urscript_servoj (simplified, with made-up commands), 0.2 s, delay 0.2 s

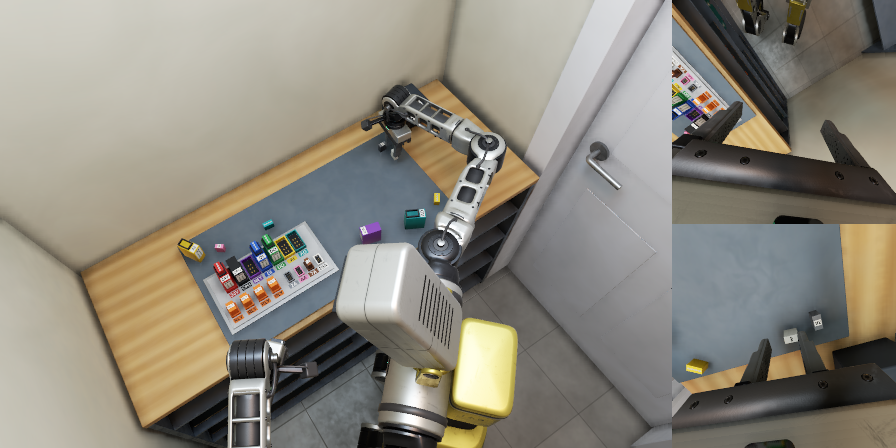R joints 89 108 -93 81 -89 86 -68, 223 -660 82, 1 1 -100, 65 -76 0, 38. L joints 135 39 -96 111 -49 98 -106, 317 126 328, 0 0 -100, 0 100 0, 110. Torso joints 417. Base. Camera 97 259 1301, 17 -45 -88, -97 -24 -6
right: servoj([1.5532, 1.8891, -1.6268, 1.4115, -1.5451, 1.4972, -1.1891])
right: rq_move(168)
left: servoj([2.3619, 0.6793, -1.6781, 1.9439, -0.8534, 1.7123, -1.8574])
left: rq_move(0)
set_torso([0.417])
set_base([0.000, 0.000, 0.0000])

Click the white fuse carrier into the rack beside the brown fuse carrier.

right: servoj([1.5420, 1.8677, -1.6613, 1.3390, -1.5362, 1.4574, -1.2359])
left: servoj([2.3629, 0.6781, -1.6777, 1.9421, -0.8527, 1.7134, -1.8577])
set_base([0.000, 0.000, 0.0001])
